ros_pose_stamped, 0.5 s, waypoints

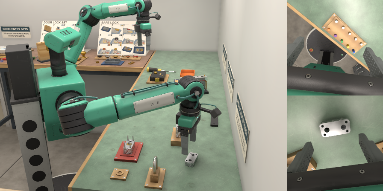R 404 -683 68, 0 -1 -100, -72 -69 0, 84. L 501 -6 272, 0 0 -100, 0 -100 0, 110. Base. Camera -50 -1465 615, 32 87 -37, 93 -36 -2
right_pose: {position: {x: 0.4041, y: -0.6828, z: 0.0678}, orientation: {x: 0.920, y: -0.391, z: 0.002, w: 0.002}}
right_gripper: {position: 0.0838}
left_pose: {position: {x: 0.5013, y: -0.0063, z: 0.2718}, orientation: {x: -1.000, y: 0.000, z: 0.001, w: 0.001}}
left_gripper: {position: 0.1100}
base: {forward: 0.0000, left: 0.0000, turn_left: 0.000}

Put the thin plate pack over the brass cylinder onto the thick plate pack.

right_pose: {position: {x: 0.4119, y: -0.6928, z: 0.0190}, orientation: {x: 0.920, y: -0.391, z: 0.002, w: 0.002}}
left_pose: {position: {x: 0.5014, y: -0.0064, z: 0.2717}, orientation: {x: -1.000, y: 0.000, z: 0.001, w: 0.001}}
